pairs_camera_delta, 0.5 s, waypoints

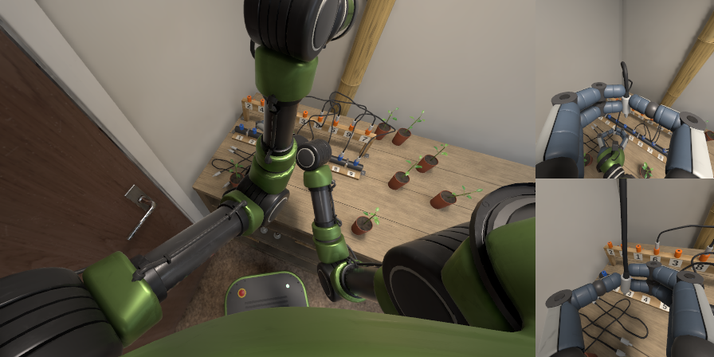R 20 -199 691, -12 -62 77, 99 -2 14, 6, tips 0 -12 128, 12 11 129, -12 12 130. L 65 -313 387, -13 -63 77, 99 -7 11, 5, tips 0 13 127, 12 -8 131, -12 -9 131. Base. Camera 1608, 0 -51 -86

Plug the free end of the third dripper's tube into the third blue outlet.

R: grip=-6 thumb thumb_x=+0 thumb_y=+5 thumb_z=-3 index index_x=+0 index_y=-3 index_z=-1 middle middle_x=+0 middle_y=-4 middle_z=-1 | L: position x=+0 y=+0 z=+0 grip=-5 thumb thumb_x=+0 thumb_y=-5 thumb_z=-2 index index_x=+0 index_y=+5 index_z=-3 middle middle_x=+0 middle_y=+6 middle_z=-3 | base forward=+0 left=+0 turn_left=+0.0
